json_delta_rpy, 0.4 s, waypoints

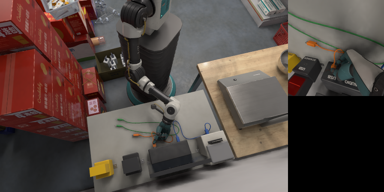R 391 -553 894, 17 -98 -5, -1 5 -100, 0, tips 20 38 122, 16 58 126, 6 45 63, -10 42 56, -22 42 51. Base. Camera 412 -649 1844, -23 29 -93, 82 58 -3

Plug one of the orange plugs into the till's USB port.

{"arm": {"position": {"x": 8.6, "y": -11.3, "z": 8.3}, "rotation": {"roll": -1.7, "pitch": 0.3, "yaw": 0.5}, "thumb": {"thumb_x": -0.7, "thumb_y": 29.4, "thumb_z": -14.8}, "index": {"index_x": 7.3, "index_y": -36.0, "index_z": -20.3}, "middle": {"middle_x": 0.0, "middle_y": 0.0, "middle_z": -0.1}, "ring": {"ring_x": -0.1, "ring_y": -0.1, "ring_z": -0.3}, "little": {"little_x": 0.5, "little_y": -0.4, "little_z": -0.3}}, "base": {"forward": -0.1, "left": 0.1, "turn_left": 0.0}}
